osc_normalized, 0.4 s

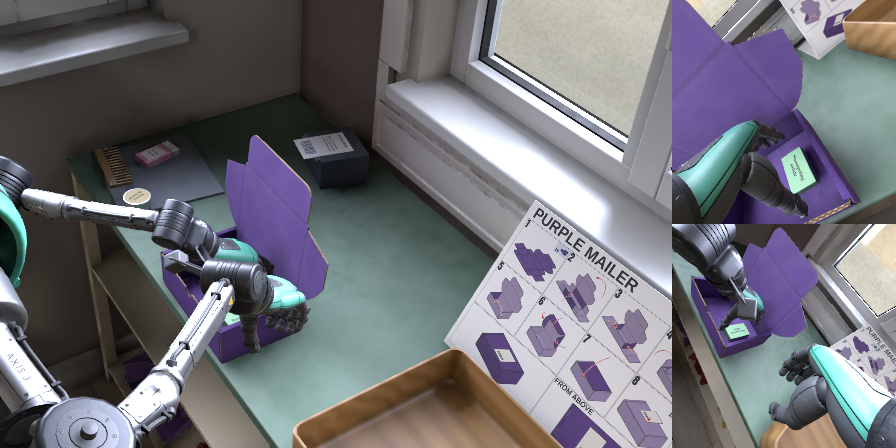R 426 -249 191, 0 -1 -100, 87 50 -1, 40, tips 15 19 124, 21 74 125, 4 74 125, -13 75 122, -28 77 109. L 490 -54 74, 1 -2 -100, -100 0 -1, 95, tips 15 8 124, 21 -101 126, 4 -102 125, -13 -103 122, -27 -99 105. Base. Camera -32 -1057 1141, 45 64 -62, 83 -55 5

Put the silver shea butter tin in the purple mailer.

[0.000, 0.000, 0.000, 0.000, 0.000, 0.000, 0.15, 0.000, 0.000, 0.000, 0.000, 0.000, 0.000, 0.000, 0.000, 0.000, 0.000, 0.000, 0.000, 0.000, 0.000, 0.000, -0.102, 0.334, 0.300, 0.006, -0.006, -0.108, -0.99, 0.000, 0.000, 0.000, 0.000, 0.000, 0.000, 0.000, 0.000, 0.000, 0.000, 0.000, 0.000, 0.000, 0.000, 0.000, 0.000, 0.000, 0.000]
